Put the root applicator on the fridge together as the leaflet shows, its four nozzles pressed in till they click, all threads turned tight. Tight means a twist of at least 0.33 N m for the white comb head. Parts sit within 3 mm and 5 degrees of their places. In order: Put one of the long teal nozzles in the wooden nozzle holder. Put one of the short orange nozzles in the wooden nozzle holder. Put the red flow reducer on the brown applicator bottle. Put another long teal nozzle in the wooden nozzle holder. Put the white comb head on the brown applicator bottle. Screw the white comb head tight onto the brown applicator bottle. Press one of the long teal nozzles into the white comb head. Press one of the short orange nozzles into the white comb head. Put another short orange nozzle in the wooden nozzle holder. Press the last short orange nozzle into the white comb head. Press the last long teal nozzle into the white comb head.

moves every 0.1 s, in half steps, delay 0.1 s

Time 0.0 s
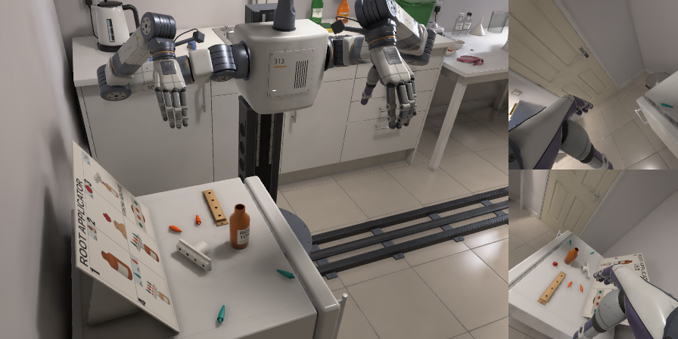C536 R452630495500600500534500406096t515488623i521606624m504606625r487607622l472604602e392635554 L572605456500600500465500594096t515512623i521394624m504394625r487393622l472396602e614593535

hold
Rm500498500
Ri498500500m500481499r500489501l500498501
Ri496500500m500456485r500458494l502476507
Ri495500500m502445462r502437467l506446496
Rm502460457r503450448l507439468
Ri498500500m502483470l505462455
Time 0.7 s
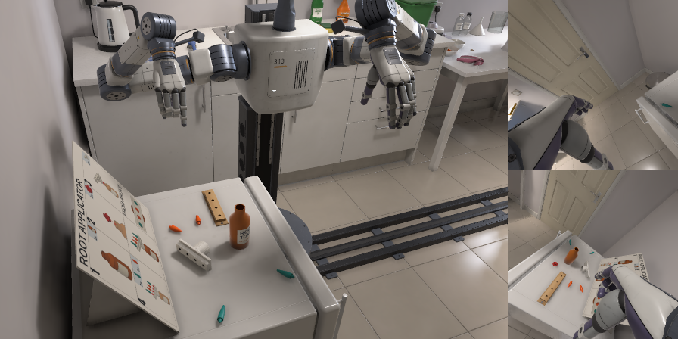C536 R452630495500600500534500406073t515488623i516605624m505547591r489543590l477549597e392635554 L572605456500600500465500594096t515512623i521394624m504394625r487393622l472396602e614593535

Rl501489465
Rm500499494l500500486
Rt500501500i500499500m500500495r500501495l500502494
R502504498498498500500t500512501i500489501
R503510494494494499500t500514501i500487501
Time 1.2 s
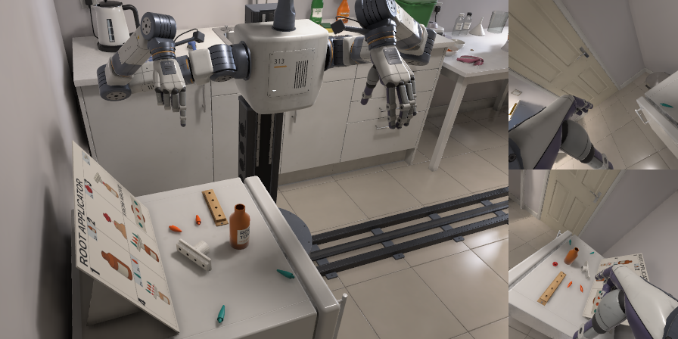C536 R452630495500600500535500406066t515491624i515601625m506544575r490540567l478539560e392635554 L572605456500600500465500594096t515512623i521394624m504394625r487393622l472396602e614593535

R505524486488490497500t500515501i500485501
R506536477482484496500t500513500i500486500
R510548473476478496500t500513500i500487500e508558541
R511554469471476495500t500513500i500488500e514566545
R513556465469474495500t500511500i500488500
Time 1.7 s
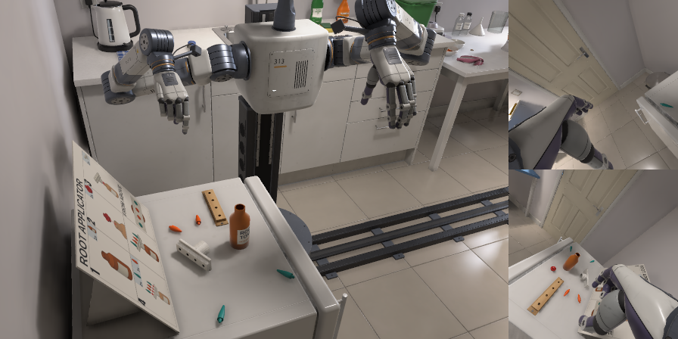C536 R454639489504599484548484414032t515514624i516578625m506544574r490540566l479539560e393646562 L572605456500600500465500594096t515512623i521394624m504394625r487393622l472396602e614593535

R512556461469474495500t500509500i500495500
R514552455469474495500t500507500i500495500
R515548448469474493500t500502500
R519544442469474493500t500499500i500499500
R518542438469474493500t500508498i500491498m500500499r500500498l500500499
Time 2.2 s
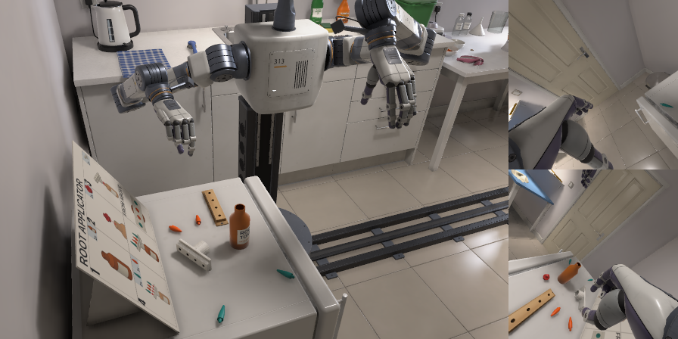C536 R458651476515591462564462433020t515522624i516571625m506544574r490540566l479539560e397656570 L572605456500600500465500594096t515512623i521394624m504394625r487393622l472396602e614593535

R518542436469474495500t500501500i499499500m501500500r500500499
R518542436469474495500t501509498i501492498m500500499r500500499e507514483
R518542434469474495500t500498501i500503501m500500501r500500501l501500501
R518542434469474493500
R518542434471476495500
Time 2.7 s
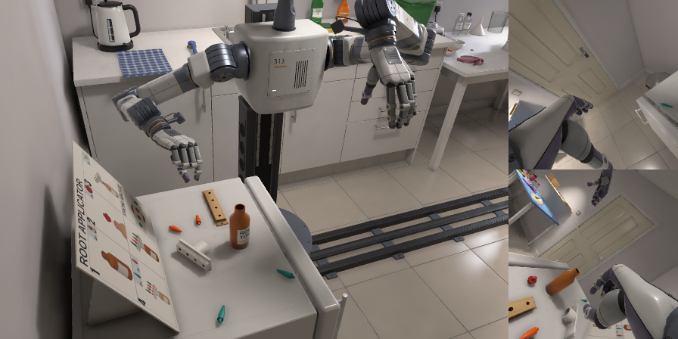C536 R464661460530578445574445462014t515526624i516568625m506543574r490540566l479539560e399661564 L572605456500600500465500594096t515512623i521394624m504394625r487393622l472396602e614593535

R518542434472476499500t500498500
R522542430476478506500
R527544425483484514500
R531546419490490525500
R533546417497494534500
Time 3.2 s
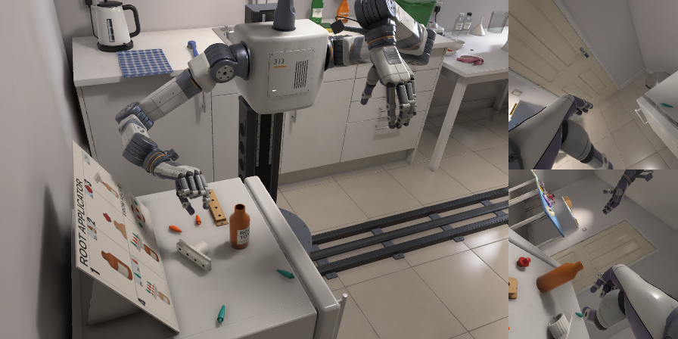C536 R470672441534571438582446484017t515524624i516569626m506543575r490540566l479540560e405666547 L572605456500600500465500594096t515512623i521394624m504394625r487393622l472396602e614593535

R532546415500496540500
R530546415500498540500
R530548415500500540500
R532546413499500538500
R534542409499500536500
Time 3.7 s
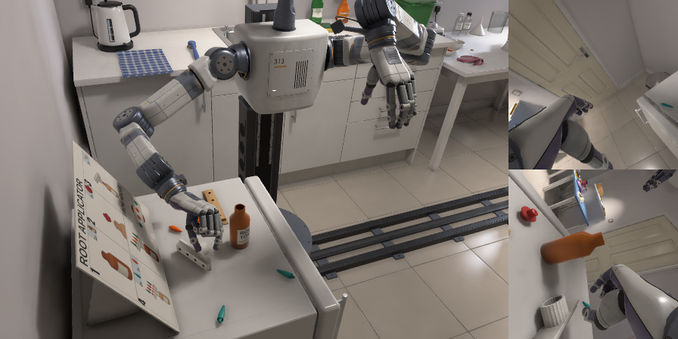C536 R477684420511578439596476486017t515524624i516569626m506543575r490540566l479540560e414660523 L572605456500600500465500594096t515512623i521394624m504394625r487393622l472396602e614593535

R535534404501498532500
R535524398500500526500
R537518396500500522500
R532516411499500516500
R524518430499500512500
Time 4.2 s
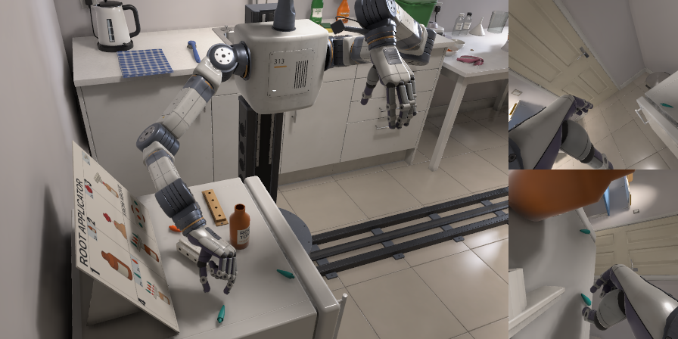C536 R485690396495579439599497488017t515524624i516569626m506543575r490540566l479540560e438660502 L572605456500600500465500594096t515512623i521394624m504394625r487393622l472396602e614593535

R514524453
R505528471500502504500
R501528486
R499522490
R500516496
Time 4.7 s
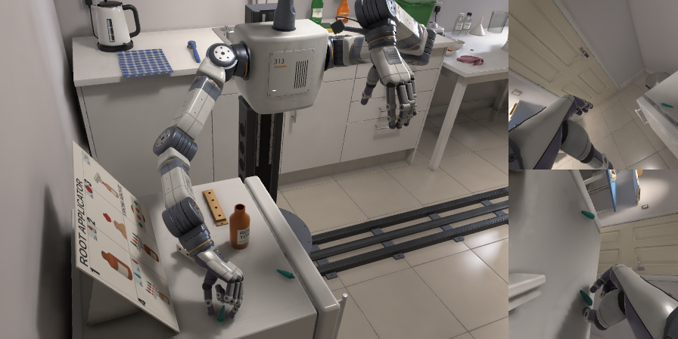C536 R486696388492579439599500487017t515524624i516569626m506543575r490540566l479540560e448659497 L572605456500600500465500594096t515512623i521394624m504394625r487393622l472396602e614593535

R500508498
Ri499500500
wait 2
Rt501501500i500499500
R500504500t501504500i501495500
R500502500
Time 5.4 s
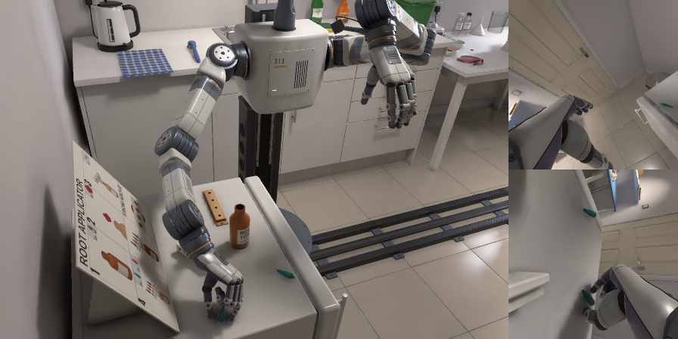C536 R486696388492579439599500487016t515525624i515568626m506543575r490540566l479540560e448659496 L572605456500600500465500594096t515512623i521394624m504394625r487393622l472396602e614593535

Rt500504500i500494500
R498502500t500504500i500494500
Ri501494500
Rt500503500i501493499
Rt500503500i501493499
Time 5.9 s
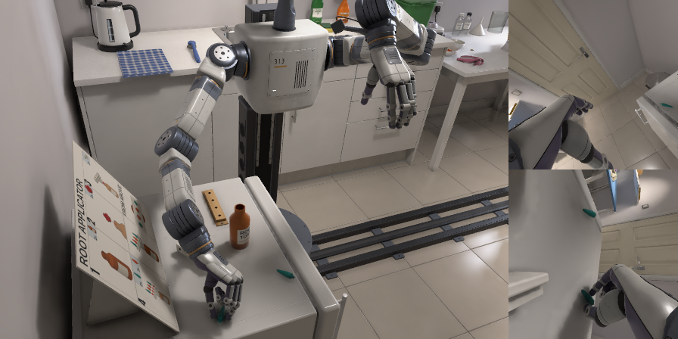C536 R486696388492579439599500487006t515531624i515561626m506543575r490540566l479540560e448659496 L572605456500600500465500594096t515512623i521394624m504394625r487393622l472396602e614593535

Rt500504500i501494500
Rt500501500i500498500
Rt501503499i501496498m500500499r500500499l500500499
Rt501508497i502492496m500500497r500500497l500500497
Rt501511497i502488496
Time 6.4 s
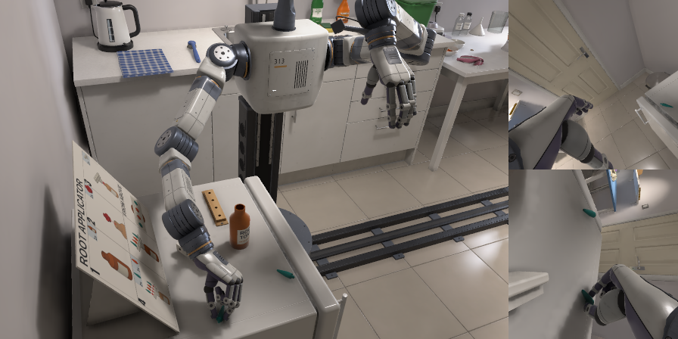C536 R486696388492579439599500487003t515533624i516558625m506544573r490540565l479540559e448659496 L572605456500600500465500594096t515512623i521394624m504394625r487393622l472396602e614593535

R500498502i502489496m500500497r500500497l500500497
R500492504m500500497r500500497l501500498
R501480508t500508498i501492497m500500497r500500497l501501498
R499466514504500498500t500505499i500496499m500500497r500500497l500501498
R496448524509504493500t500504499i500497499m500500497l500500498
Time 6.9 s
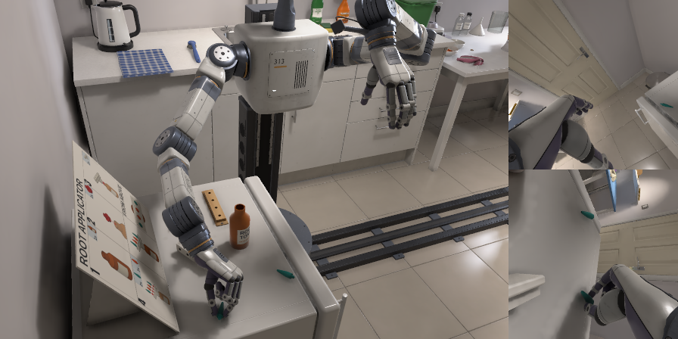C536 R486693389492579440599500487003t515532624i516557625m506544569r490540560l479540555e446658497 L572605456500600500466500594096t515512623i521394624m504394625r487393622l472396602e614593535

R495432535517508488500t501505499m500500497r500501498l500500498
R492418545525510486500l500500499
R489410551530512481500
R487408553534512481500t501506498i501494498r499501500e464460503
R487408555534514479500t501507498i501493498m500501499r499501499l500501499
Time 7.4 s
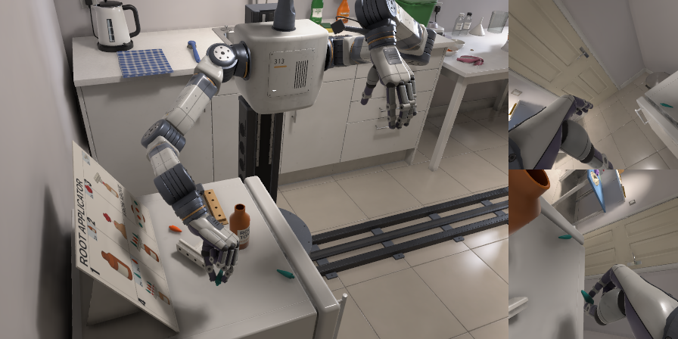C536 R484674401499591458597491477003t515532624i516557625m507544566r490541559l479540553e437652498 L572605456500600500466500594096t515512623i521394624m504394625r487393622l472396602e614593535

R487406555534514479500t501509497i502492497m500501498
R487412557534514479500t501510497i502491497r500501498l500501498
R488426563534512481500t501511497i502490497m500500498
R483440574534512481500t501510497i501490497
R482466586534512481500r500501499
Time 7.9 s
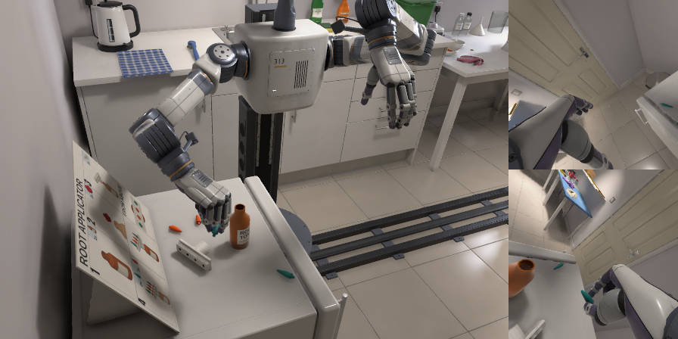C536 R482654418511598484591483462003t515533624i517557625m507545563r490542557l478542551e430646501 L572605456500600500465500594096t515512623i521394624m504394625r487393622l472396602e614593535

R479482594534514479500
R479494600534514479500
R477496603534512479500
R477498603534512481500
R479498600534512481500e425478581
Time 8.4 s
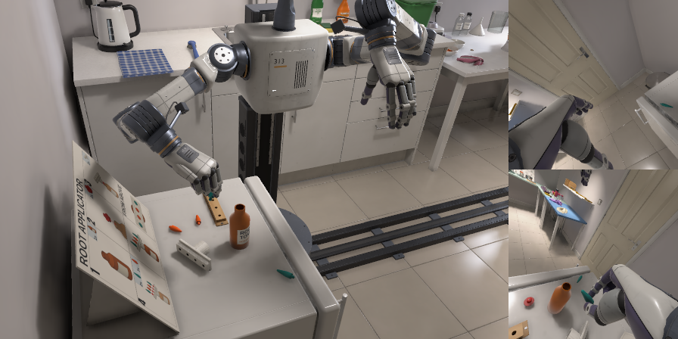C536 R477651443528596510583481447003t515533624i516557625m507545563r490543556l478542551e413647515 L572605456500600500466500594096t515512623i521394624m504394625r487393622l472396602e614593535

R483500582529510483500e435468574
R486502564523508486500e444454565
R489504551519506488500e455454556
R490506549517506488500t501507498i501494498e467474551
R491516553519508488500t500504499i500496499m500500501r500500501l500500501e484528546
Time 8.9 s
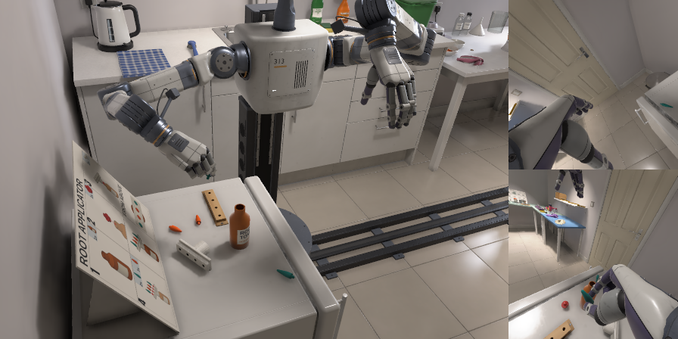C536 R474651460540588525576483438003t515533624i516557625m507545563r490543556l478542551e400638531 L572605456500600500466500594096t515512623i521394624m504394625r487393622l472396602e614593535

R489530557523508486500m500500502r500499502l501499502e498574546
R485546558527510483500e507594552
R483564558531512483500t501506499i501494498
R483582560533512483500t501505499i501495498
R486592562534512481500t501504499m500500501
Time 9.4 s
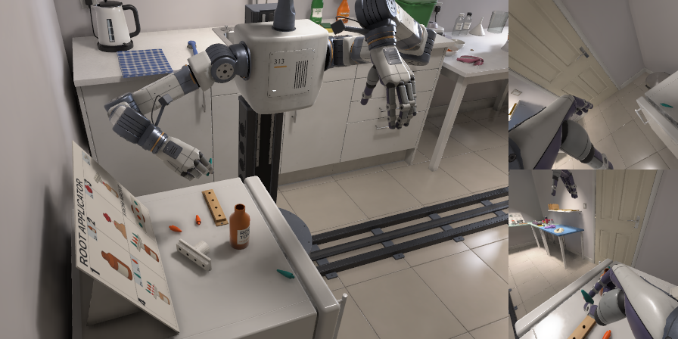C536 R471663475554575539568489428003t515533624i516557625m507545565r490542558l479541553e401658545 L572605456500600500466500594096t515512623i521394624m504394625r487393622l472396602e614593535

R487594559532512481500i501496499r500500501
R487592557532512481500m500499501l500500501
R489588555531512483500
R490576545525510486500e516530561
R493562533517506490500
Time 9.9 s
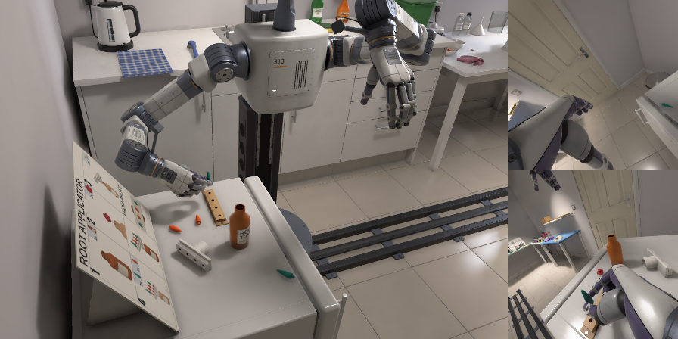C536 R469685490569553549559499419003t516532624i516558626m507544566r490542559l478541554e407673564 L572605456500600500466500594096t515512623i521394624m504394625r487393622l472396602e614593535

R495542516
R499524506
R500512500500500500500
hold
hold
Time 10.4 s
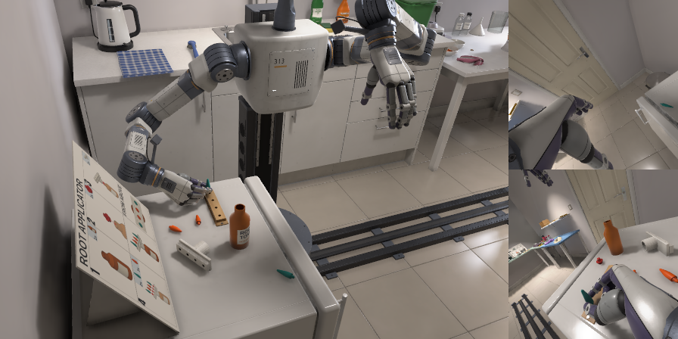C536 R468691492571549550558500418003t516532624i516558626m507544566r490542559l478541554e408675567 L572605456500600500465500594096t515512623i521394624m504394625r487393622l472396602e614593535

hold
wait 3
R502500500
R504504498498500500500
R504508498
R502510498
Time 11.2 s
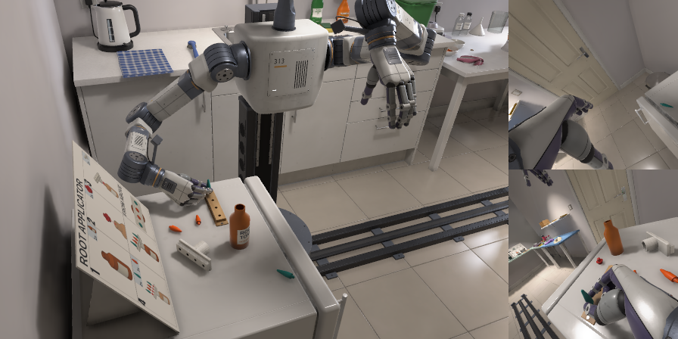C536 R469691492571550550558500418003t516532624i516558626m507544566r490542559l478541554e408675567 L572605456500600500465500594096t515512623i521394624m504394625r487393622l472396602e614593535

R502512500
R500512500
R500508500
hold
hold
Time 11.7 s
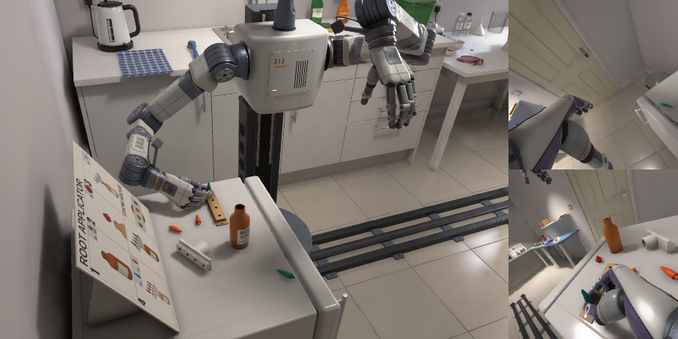C536 R469693492571550550558500418003t516532624i516558626m507544566r490542559l478541554e409676567 L572605456500600500465500594096t515512623i521394624m504394625r487393622l472396602e614593535

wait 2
R500502500t500502499i500498499
Rt499500500i499500500
Rt500498500i500502500
R500502500t500496500i500504500
Rt500492500i500510500m500500502r500499502l500500501
Rt498491500i499509500m500499503r500500502l500499502
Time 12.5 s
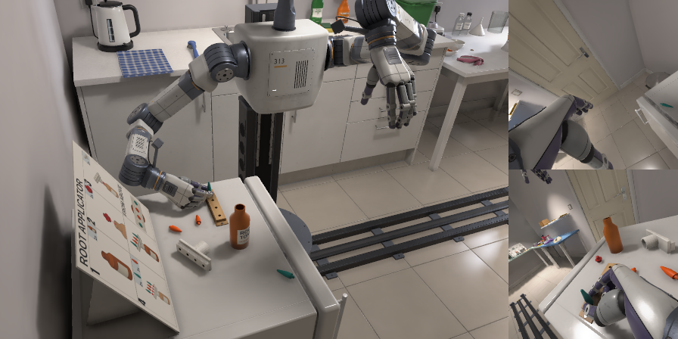C536 R469693492571550550558500418009t517528624i516562625m507544567r490542560l479541554e409676567 L572605456500600500465500594096t515512623i521394624m504394625r487393622l472396602e614593535

R496494496t499496500i499508500m500498504r500500503
R491484493t499501500i498506500m500499504r500500503l500499503
R485470489i499502500l500500503
R481462488i500499500m500500502r500500502l500500502
R481460486m499501502r500500502l500500502
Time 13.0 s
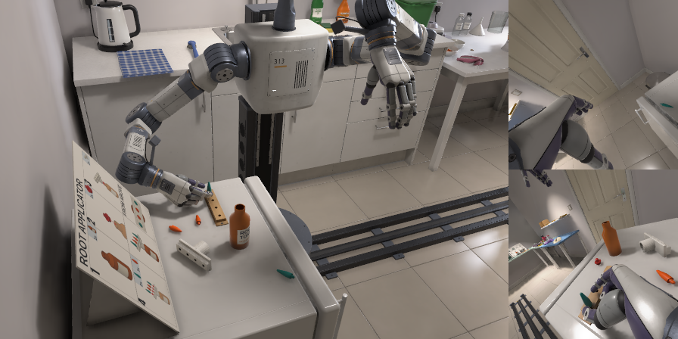C536 R466689490571550550558500418015t515526624i515570625m507542572r490542564l478540558e408674565 L572605456500600500465500594096t515512623i521394624m504394625r487393622l472396602e614593535

R483466486i500498500
R489478491r500499501
R496492496m500501501r500499501l501500501
hold
hold
R500500498496498500500t500499500i500501500
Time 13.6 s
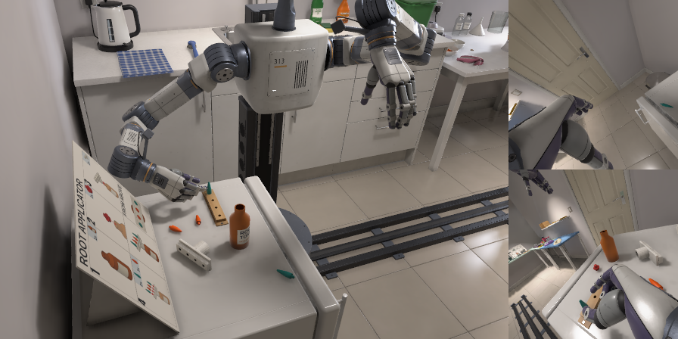C536 R464684488571550550558500418015t515526624i515569625m506543574r490541566l479539560e406672563 L572605456500600500465500594096t515512623i521394624m504394625r487393622l472396602e614593535

R500500496490494503500
R501500492482490506500
R503500490477486508500t500499500
R503500486471482511500
R503502486469480513500
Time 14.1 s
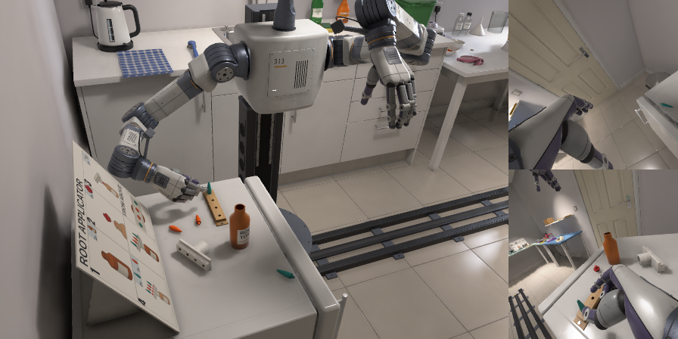C536 R464684486565559548564492424017t515525624i515570626m506544574r490541566l479539560e407672559 L572605456500600500465500594096t515512623i521394624m504394625r487393622l472396602e614593535

R503502486467480513500
R503502486467480513500
R503500486467480511500
R503500486467480511500
R503502488467480511500
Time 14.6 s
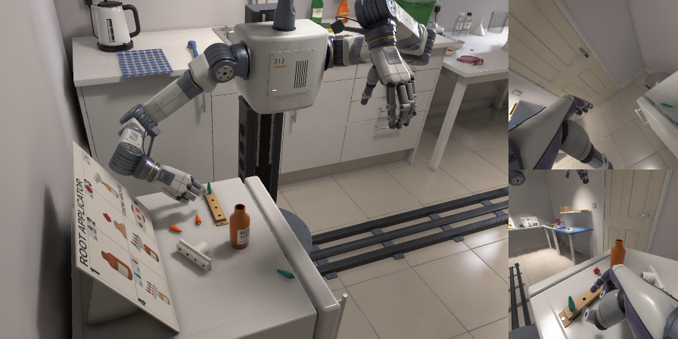C536 R464685482550578539577480440017t515524624i515570626m506544574r490541566l479539560e407671554 L572605456500600500465500594096t515512623i521394624m504394625r487393622l472396602e614593535

R503500488467480513500e497490486
R503502488467480513500e497490486
R503502488467480511500e497494488
R503502488467480511500
R503502488467482511500
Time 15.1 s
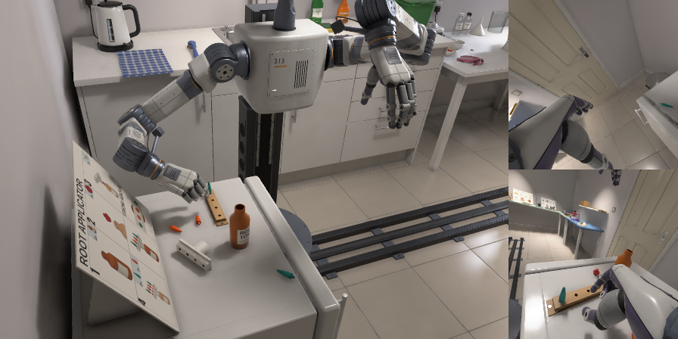C536 R464686478536591522589474461017t515524624i515570626m506544574r490541566l479539560e406669550 L572606456500600500465500594096t515512623i521394624m504394625r487393622l472396602e614593535

R503502488467480513500
R503504490467480511500
R503502488467480511500
R503504488467480511500
R503504488467480513500
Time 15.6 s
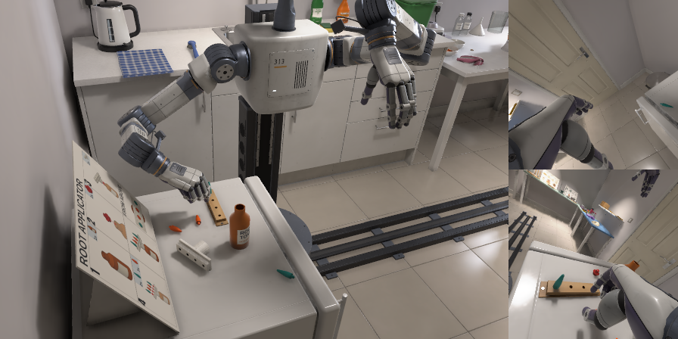C536 R465687474524597500596476484017t515524624i515570626m506544574r490541566l479539560e407669549 L572605456500600500466500594096t515512623i521394624m504394625r487393622l472396602e614593535

R501504490467480513500
R501504490467480511500
R501504490467480511500
R501506488467480511500
R501506488469482513500
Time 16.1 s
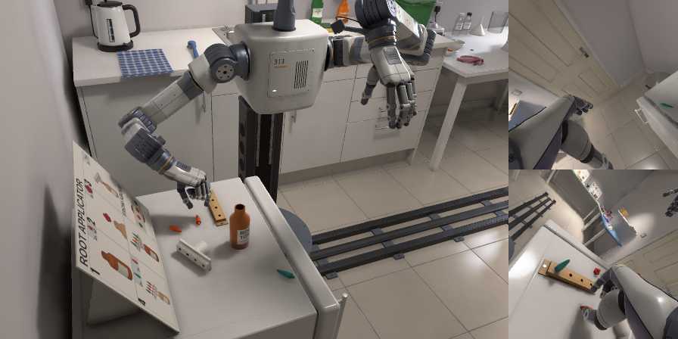C536 R465688471516596475599485507017t515524624i515570626m506544574r490541566l479539560e407670549 L572605456500600500466500594096t515512623i521394624m504394625r487393622l472396602e614593535

R501508488469482511500
R501508490469482511500
R501512490475484508500
R501516490483488508500
R501524490490494505500
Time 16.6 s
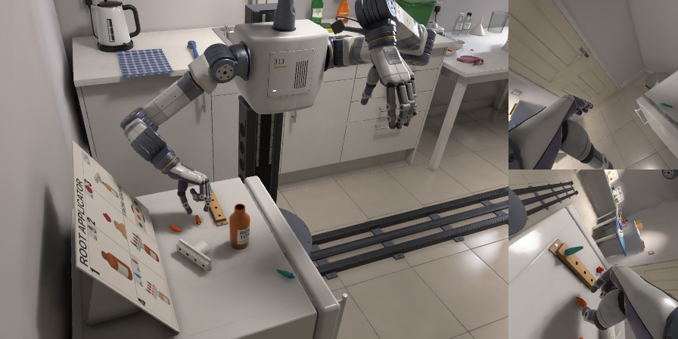C536 R465690467513588455597498524017t515524624i515570626m506544574r490541566l479539560e408672551 L572605456500600500466500594096t515512623i521394624m504394625r487393622l472396602e614593535

R501528492
R501526494498500500500
R502520496
R502512498
hold
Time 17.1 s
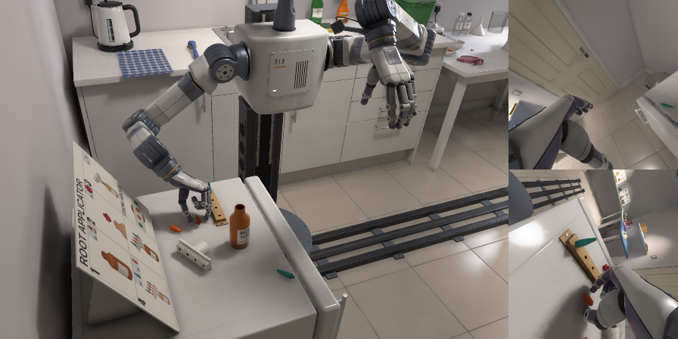C536 R465696465513587452597500526017t515524624i515570625m506544574r490541566l479539560e409674552 L572605456500600500465500594096t515512623i521394624m504394625r487393622l472396602e614593535

hold
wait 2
Rt500505500i500495500
hold
Rt500505500i500495500
Rt500504500i500494500
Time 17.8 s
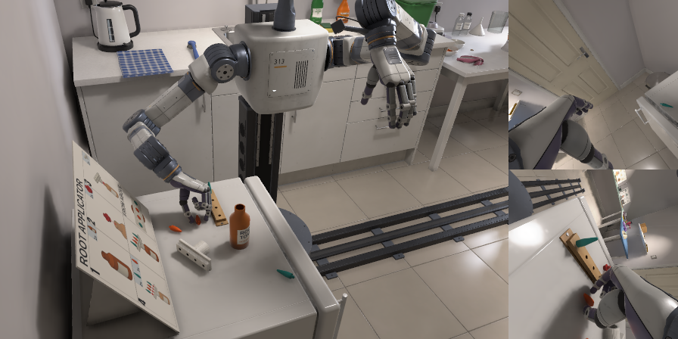C536 R465696465513587452597500526012t515528624i515566626m506544574r490541566l479539560e409674552 L572605456500600500465500594096t515512623i521394624m504394625r487393622l472396602e614593535

Rt501504500i501494500
Rt500504500i501493500
Rt500504500i501492499
Rt500504500i501492499
Rt500504500i501492499
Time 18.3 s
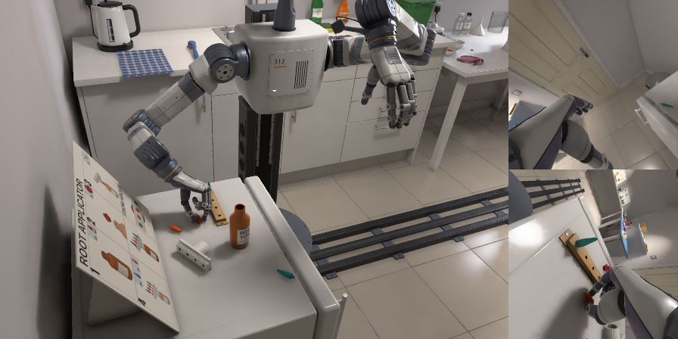C536 R465696465513587452597500526003t515534625i515560626m506544574r490541566l479539560e410674552 L572605456500600500465500594096t515512623i521394624m504394625r487393622l472396602e614593535

Rt500502499i501495498
Rt501506498i502491497m500500499r500500499l500500498
Rt501511496i502488495m500500497r500500497
R498502500t501512496i502488496l500500497
R498496500m500500497r500500497
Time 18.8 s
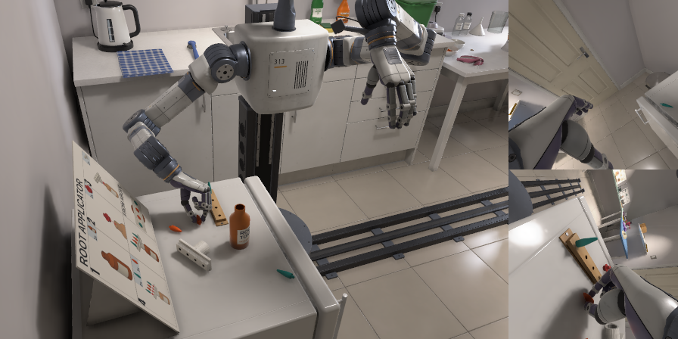C536 R465696465513587452597500526001t515535624i516558625m506544572r490541563l479539558e410674552 L572605456500600500465500594096t515512623i521394624m504394625r487393622l472396602e614593535

R496486502502500500500m500500497r500500497l501501498
R499474506t501509497i502490497m500500497r500500497l501501498
R499464506506504497500t501506498i501493498m500500497r500500497l500501498
R498456504513510493500t501505499i501495499m500500497l500500498
R498448500521516488500r499501498l500500498
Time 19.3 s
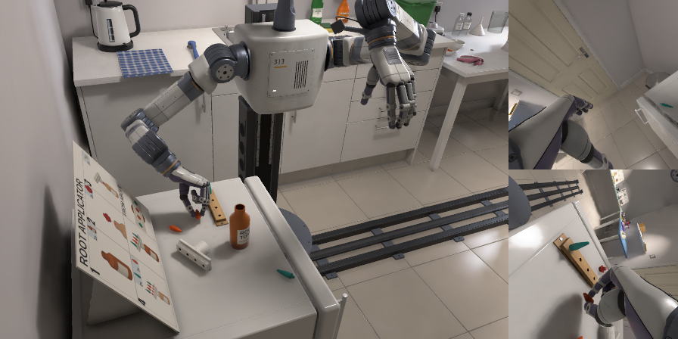C536 R465689466513588455597497523002t515534624i516558626m506544567r490541559l479541554e408672550 L572605456500600500465500594096t515512623i521394624m504394625r487393622l472396602e614593535

R498444496527520485500r499501499l500500499
R500444496531522485500
R500444496531524485500
R500442496531524485500
R498442496531524483500
